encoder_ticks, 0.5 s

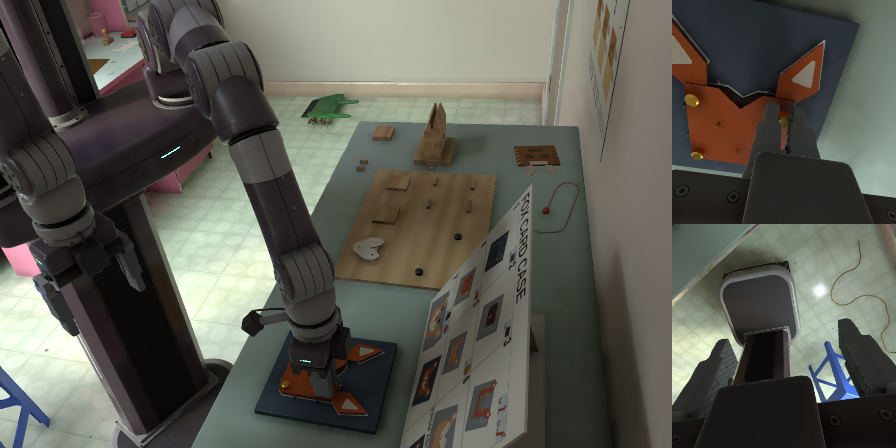R joints -5 7 32 131 0 10 5, 287 -170 221, 0 0 -100, 0 -100 0, 94. L joints -22 70 21 53 0 36 47, 521 2 42, 0 0 -100, 43 -90 0, 11. Torso joints 803. Base. Camera 962 -363 746, -58 57 -59, 75 65 -11
1990,2126,2410,3541,2044,2162,2109,94,1797,2842,2285,2654,2048,2457,2587,11,803,0,0,2048

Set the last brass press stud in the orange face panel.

1990,2126,2410,3541,2044,2162,2109,94,1797,2862,2281,2639,2048,2454,2587,0,803,0,0,2048
